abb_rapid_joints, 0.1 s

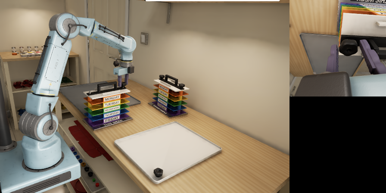R joints -28 18 -23 97 -15 80 52, 519 81 191, -1 0 -100, -95 -31 1, 41. Torso joints 469. Base. Camera -85 -870 546, 57 74 -36, 80 -59 6
MoveAbsJ [-27.6,18.0,-22.7,96.7,-15.3,79.5,52.4], vmax, fine, tool0;
g_MoveTo 41.2;
Set_torso [469.3];
Set_base [0.0,0.0,0.0];

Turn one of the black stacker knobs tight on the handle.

MoveAbsJ [-24.2,17.0,-16.8,97.4,-17.3,79.3,27.6], vmax, fine, tool0;
